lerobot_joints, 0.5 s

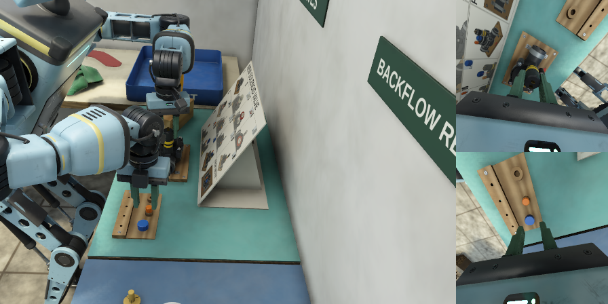R joints 124 71 -100 125 88 -84 -35, 414 -329 82, 0 0 -100, 100 -2 0, 32. L joints 122 1 -89 92 -88 91 -161, 429 -77 124, 0 0 -100, -95 -31 0, 28. Torso joints 366. Base. Camera 580 -1047 703, 2 84 -54, 100 3 8
{"right_j1.pos": 124.2, "right_j2.pos": 71.0, "right_j3.pos": -100.0, "right_j4.pos": 124.5, "right_j5.pos": 87.6, "right_j6.pos": -84.1, "right_j7.pos": -35.4, "right_grip.pos": 29, "left_j1.pos": 121.7, "left_j2.pos": 1.4, "left_j3.pos": -89.2, "left_j4.pos": 92.4, "left_j5.pos": -88.2, "left_j6.pos": 90.8, "left_j7.pos": -160.7, "left_grip.pos": 25, "t1.pos": 366.0, "forward.pos": 0.0, "left.pos": 0.0, "turn_left.pos": 0.0}

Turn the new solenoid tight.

{"right_j1.pos": 124.2, "right_j2.pos": 71.0, "right_j3.pos": -100.0, "right_j4.pos": 124.5, "right_j5.pos": 87.6, "right_j6.pos": -84.1, "right_j7.pos": -35.4, "right_grip.pos": 29, "left_j1.pos": 121.6, "left_j2.pos": 1.4, "left_j3.pos": -89.3, "left_j4.pos": 92.5, "left_j5.pos": -88.3, "left_j6.pos": 90.7, "left_j7.pos": -160.7, "left_grip.pos": 39, "t1.pos": 365.9, "forward.pos": -0.1, "left.pos": -0.2, "turn_left.pos": 0.0}
